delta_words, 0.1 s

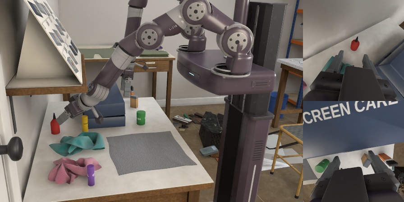R -117 465 1395, -10 99 -2, -23 0 97, 90. L -326 483 1088, -65 66 37, 49 0 87, 61. Base. Camera 574, 1 35 94, 100 -3 0

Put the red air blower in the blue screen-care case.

R right 0 L left 6 down 5 away 5 close 3 B500500500
